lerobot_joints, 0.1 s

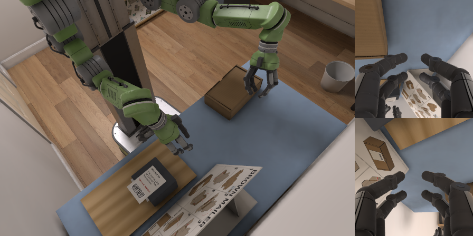R joints 4 -30 82 65 59 -122 -107, 522 -160 166, 33 26 -91, -84 52 -15, 26, tips 18 -22 147, 18 21 147, -18 21 146, -18 -21 146. L joints 10 -9 86 29 66 -117 -142, 585 171 165, 24 -42 -87, 97 11 21, 21, tips 18 18 146, 18 -18 146, -18 -18 147, -18 18 147. Torso joints 739. Base. Camera 816 -397 939, -41 32 -85, 72 69 -9
{"right_j1.pos": 4.5, "right_j2.pos": -30.0, "right_j3.pos": 82.5, "right_j4.pos": 65.1, "right_j5.pos": 58.9, "right_j6.pos": -122.0, "right_j7.pos": -106.9, "right_grip.pos": 21, "right_thumb_x.pos": 18.5, "right_thumb_y.pos": -21.6, "right_thumb_z.pos": 146.9, "right_index_x.pos": 18.4, "right_index_y.pos": 20.7, "right_index_z.pos": 146.6, "right_middle_x.pos": -18.4, "right_middle_y.pos": 20.8, "right_middle_z.pos": 146.4, "right_ring_x.pos": -18.4, "right_ring_y.pos": -20.8, "right_ring_z.pos": 146.5, "left_j1.pos": 10.2, "left_j2.pos": -8.7, "left_j3.pos": 85.6, "left_j4.pos": 29.4, "left_j5.pos": 66.5, "left_j6.pos": -116.9, "left_j7.pos": -142.2, "left_grip.pos": 16, "left_thumb_x.pos": 18.4, "left_thumb_y.pos": 18.3, "left_thumb_z.pos": 146.2, "left_index_x.pos": 18.4, "left_index_y.pos": -18.3, "left_index_z.pos": 146.4, "left_middle_x.pos": -18.4, "left_middle_y.pos": -18.0, "left_middle_z.pos": 147.0, "left_ring_x.pos": -18.4, "left_ring_y.pos": 17.7, "left_ring_z.pos": 146.6, "t1.pos": 738.7, "forward.pos": 0.0, "left.pos": 0.0, "turn_left.pos": 0.0}

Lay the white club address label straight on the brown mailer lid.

{"right_j1.pos": 16.5, "right_j2.pos": -27.5, "right_j3.pos": 84.0, "right_j4.pos": 58.2, "right_j5.pos": 72.6, "right_j6.pos": -129.0, "right_j7.pos": -96.4, "right_grip.pos": 21, "right_thumb_x.pos": 18.5, "right_thumb_y.pos": -21.2, "right_thumb_z.pos": 146.3, "right_index_x.pos": 18.4, "right_index_y.pos": 21.6, "right_index_z.pos": 146.9, "right_middle_x.pos": -18.4, "right_middle_y.pos": 21.8, "right_middle_z.pos": 146.7, "right_ring_x.pos": -18.4, "right_ring_y.pos": -20.6, "right_ring_z.pos": 146.0, "left_j1.pos": 10.2, "left_j2.pos": -8.9, "left_j3.pos": 85.2, "left_j4.pos": 30.0, "left_j5.pos": 66.4, "left_j6.pos": -116.8, "left_j7.pos": -142.2, "left_grip.pos": 16, "left_thumb_x.pos": 18.4, "left_thumb_y.pos": 18.2, "left_thumb_z.pos": 146.1, "left_index_x.pos": 18.4, "left_index_y.pos": -18.2, "left_index_z.pos": 146.5, "left_middle_x.pos": -18.4, "left_middle_y.pos": -18.0, "left_middle_z.pos": 147.0, "left_ring_x.pos": -18.4, "left_ring_y.pos": 17.4, "left_ring_z.pos": 146.4, "t1.pos": 741.0, "forward.pos": 0.0, "left.pos": 0.1, "turn_left.pos": 0.0}
